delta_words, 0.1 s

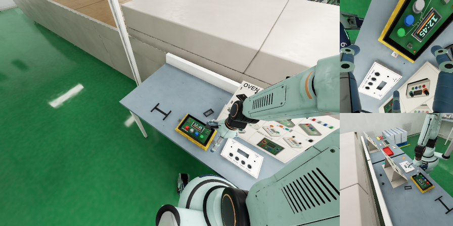R 262 589 208, 0 100 1, 53 0 85, 142, tips 0 -90 141, 75 44 143, -76 43 143. Base. Camera 1536, 0 86 51, 100 0 0

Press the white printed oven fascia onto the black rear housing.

R right 41 up 2 near 18 ccw 21t500499500i503502498m497502498 B500500500
